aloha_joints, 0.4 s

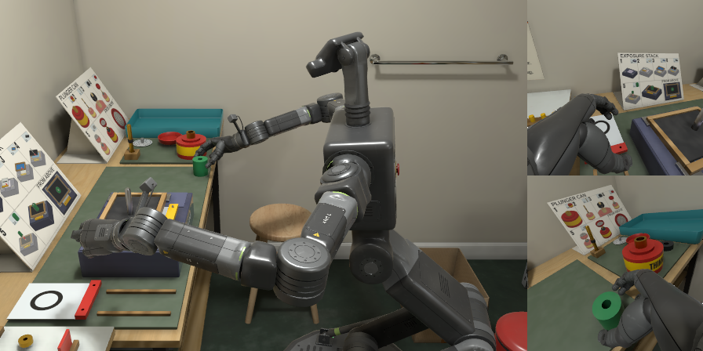R joints 67 72 -74 113 21 -45 135, 583 -314 59, 57 53 -62, 68 -73 0, 70, tips 15 5 125, 24 89 125, 6 89 126, -10 40 66, -21 39 60. L joints 76 84 -62 91 113 -38 20, 561 421 189, 30 -63 -72, -95 -23 -20, 70, tips 15 -4 124, 24 -89 125, 6 -89 125, -10 -41 66, -21 -39 60. Torso joints 203. Base. Camera 1 1318 831, 19 -88 -44, -98 -22 0
[1.326, 1.462, -1.078, 1.596, 1.978, -0.658, 0.342, 0.73, 0.015, -0.004, 0.124, 0.024, -0.089, 0.125, 0.006, -0.089, 0.125, -0.010, -0.041, 0.066, -0.021, -0.039, 0.060, 1.164, 1.252, -1.285, 1.972, 0.358, -0.782, 2.352, 0.73, 0.015, 0.005, 0.125, 0.024, 0.089, 0.125, 0.006, 0.089, 0.126, -0.010, 0.040, 0.066, -0.021, 0.039, 0.060, 0.203, 0.000, 0.000, 0.000]

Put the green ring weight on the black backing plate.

[1.326, 1.462, -1.077, 1.596, 1.979, -0.658, 0.342, 0.72, 0.015, -0.005, 0.124, 0.024, -0.089, 0.125, 0.006, -0.089, 0.125, -0.010, -0.040, 0.065, -0.021, -0.039, 0.060, 1.155, 1.227, -1.284, 1.954, 0.340, -0.787, 2.359, 0.73, 0.015, 0.005, 0.125, 0.023, 0.089, 0.125, 0.006, 0.089, 0.126, -0.010, 0.041, 0.067, -0.021, 0.038, 0.060, 0.203, 0.000, 0.000, 0.000]
